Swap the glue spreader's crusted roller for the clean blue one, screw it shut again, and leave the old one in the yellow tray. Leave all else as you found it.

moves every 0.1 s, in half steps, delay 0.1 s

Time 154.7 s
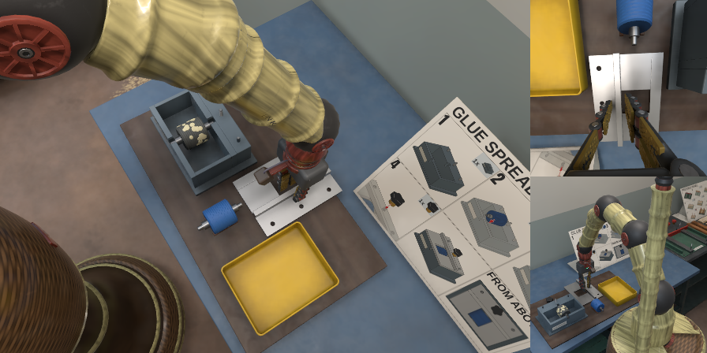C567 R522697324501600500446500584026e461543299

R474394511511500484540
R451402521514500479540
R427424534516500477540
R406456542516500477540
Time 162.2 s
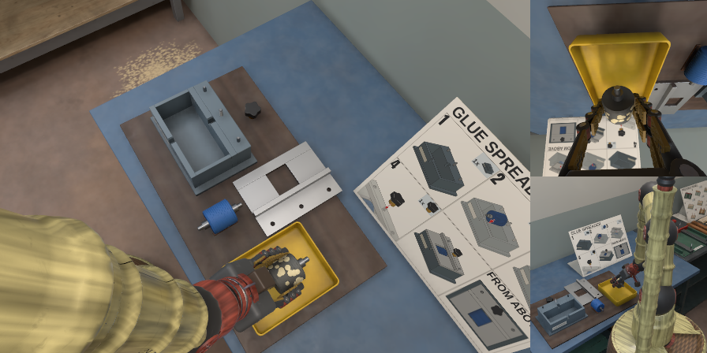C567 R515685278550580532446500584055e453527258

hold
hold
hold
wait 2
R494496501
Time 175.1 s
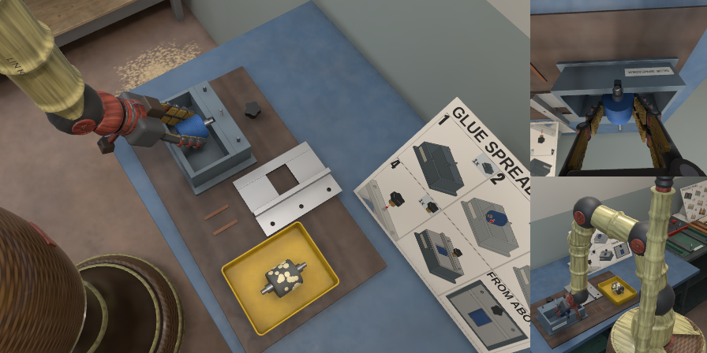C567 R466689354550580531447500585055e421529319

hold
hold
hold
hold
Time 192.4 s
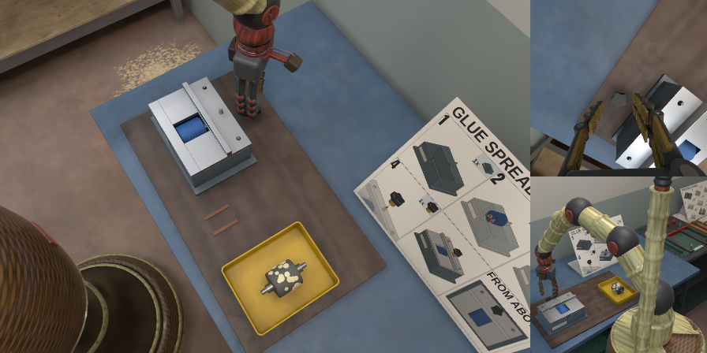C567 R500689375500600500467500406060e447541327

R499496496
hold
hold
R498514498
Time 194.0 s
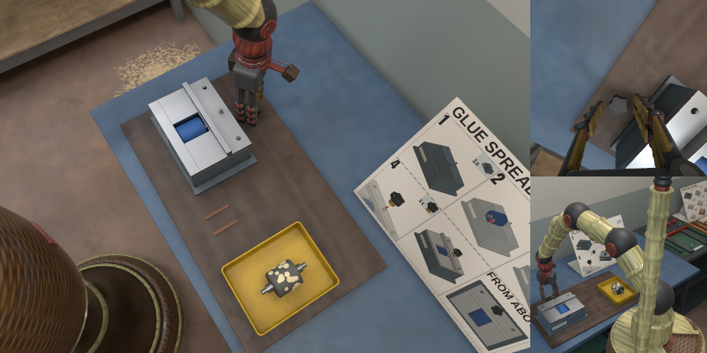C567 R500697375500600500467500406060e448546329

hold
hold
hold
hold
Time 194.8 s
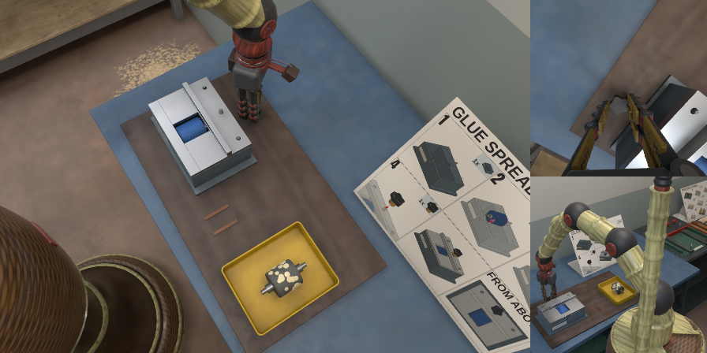C567 R500696375500600500467500406037e448546329

R500476498500492500500
R500454498500484500500
R500428498500474500500
R497414496500466500500
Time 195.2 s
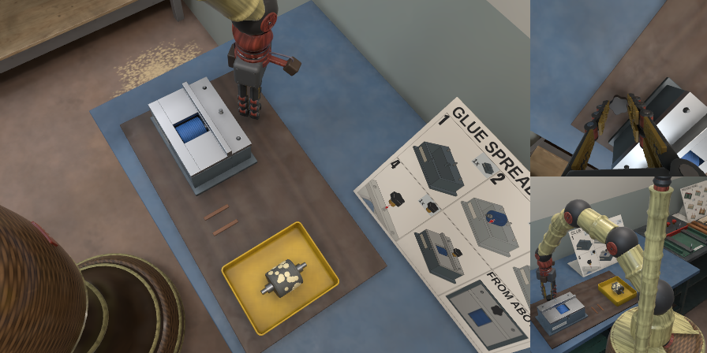C567 R500691375501600500474500404037e447543328

R497408496500462500500
R495412497500462502500
R484430491498462502500
R474450482498464500500
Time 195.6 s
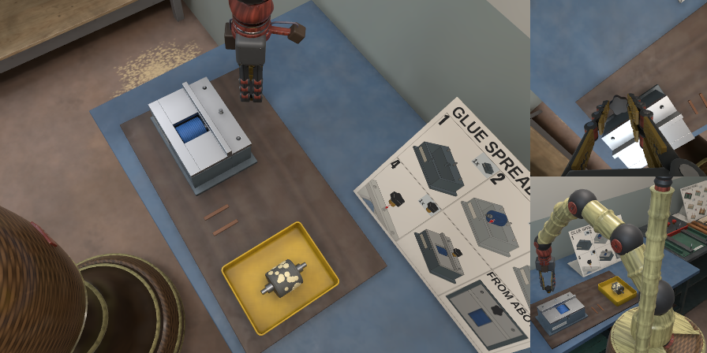C567 R499673374501600500500500400037e443531324

R458472473498464500500
R449484469500462500500
R445492466500462500500
R447496467500466500500
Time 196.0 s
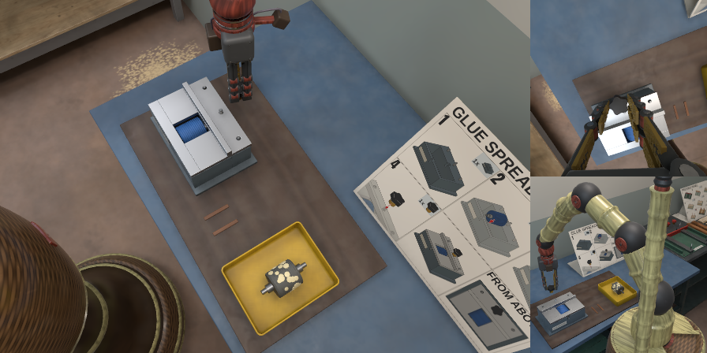C567 R491668369501600500527500404037e437523320

R458500473498474502500
R470504481498480502500
R483510487500488502500
R493512493
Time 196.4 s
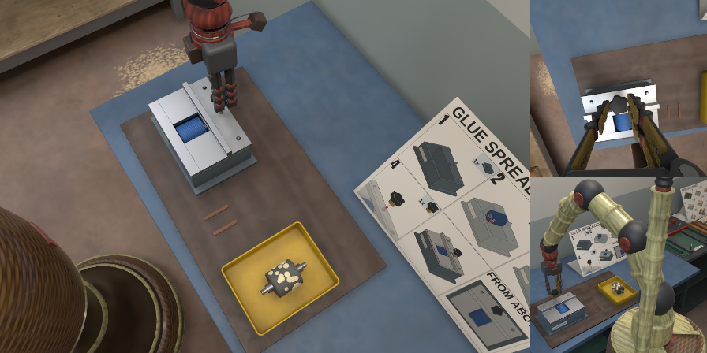C567 R483669365500600500544500410037e433519318

R497508496
R500504498500500500500
hold
hold
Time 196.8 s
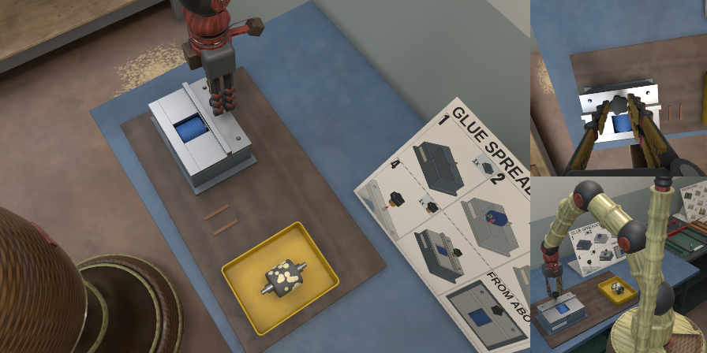C567 R482672364500600500545500411037e434520318

hold
R500498498
R500504498
R502508500
R502510500
R502508498
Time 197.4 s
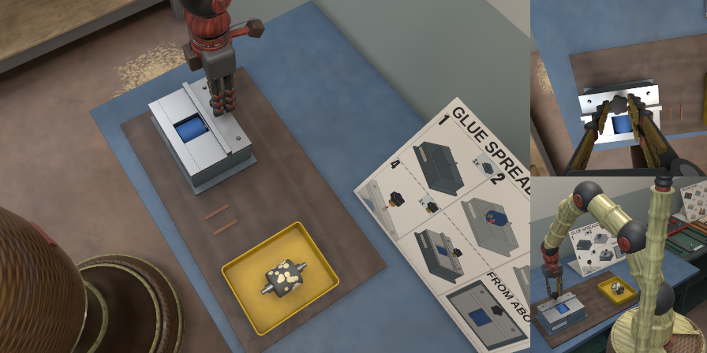C567 R482673365500600500545500411037e434521319

R499510496
R500492498
hold
hold
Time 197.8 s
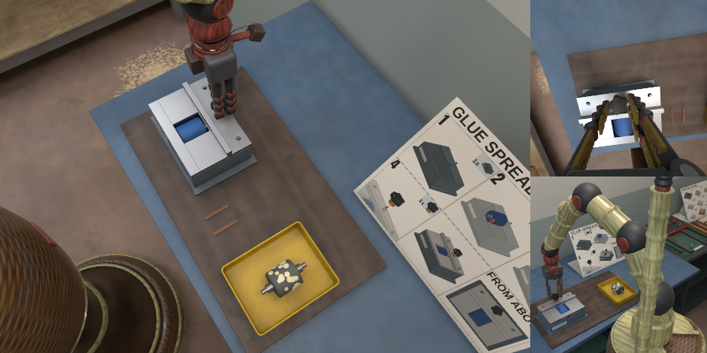C567 R482675365500600500545500411037e435522320

hold
hold
hold
R497504496
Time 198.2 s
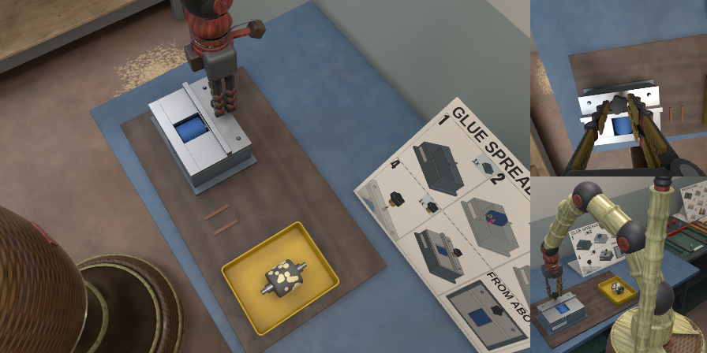C567 R483673365500600500545500410037e434521319

hold
R498504498
R500502498
R500504498
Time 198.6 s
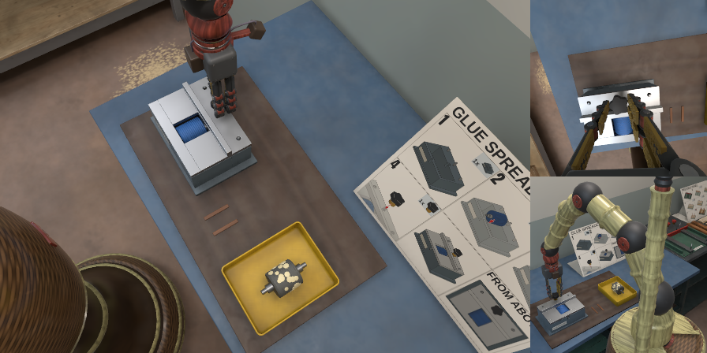C567 R483674365500600500545500410037e435521319

R500502498
R500502498
R500500498
R500502498
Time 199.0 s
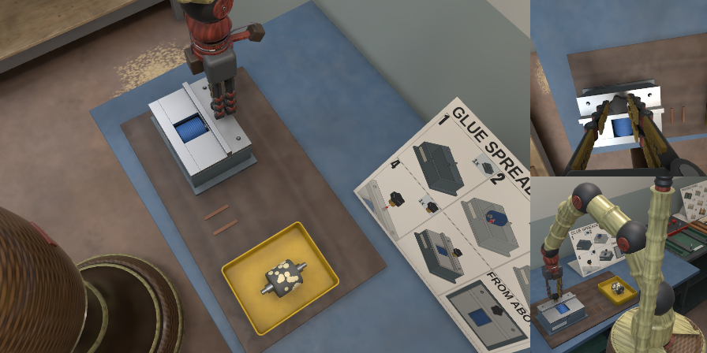C567 R483675365500600500545500411037e435522320

hold
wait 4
R499502496
R498500498
hold
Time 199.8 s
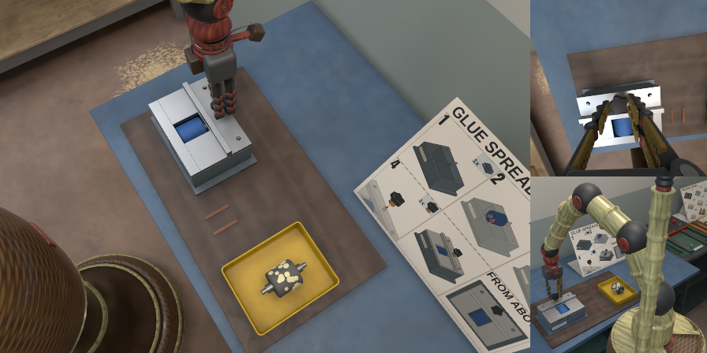C567 R483675365500600500545500411037e435522320

R500502500
hold
hold
R502500500
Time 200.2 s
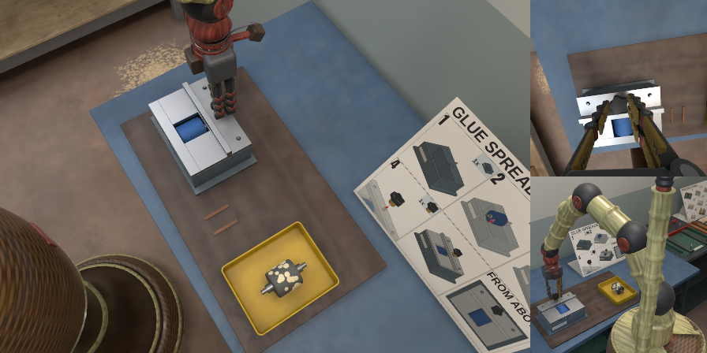C567 R483675365500600500545500411037e435522320

hold
R504500497
R503500495
R501500496
hold
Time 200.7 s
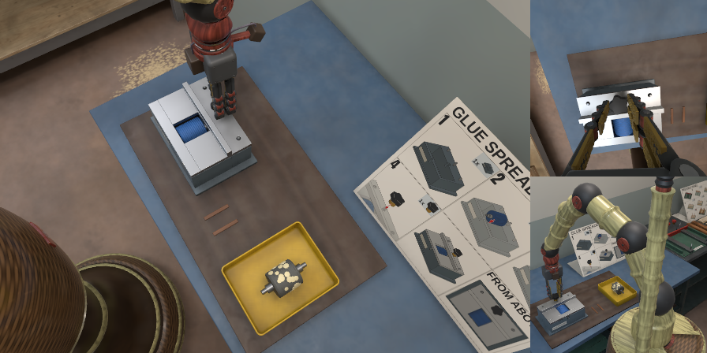C567 R483675365500600500545500411037e435523320

R501500494
R499502494
R497500494500500498500
hold
R497502494
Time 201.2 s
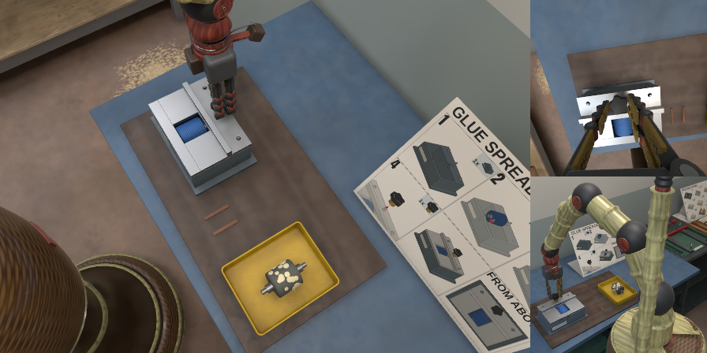C567 R482675365500600500545500411037e435522320

R495502495
R493502497
R496502499
hold
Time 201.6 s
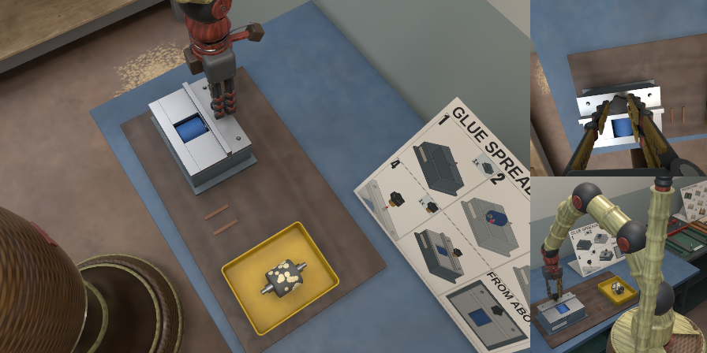C567 R482675365501600500545500411037e435522320

R494504501
R496504501
R498502502
hold
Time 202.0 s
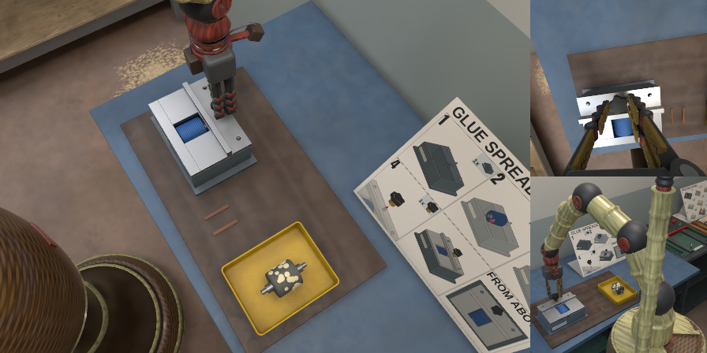C567 R482675365501600500545500411037e435522320

R500502502
R500502500
R500502498
R499502496
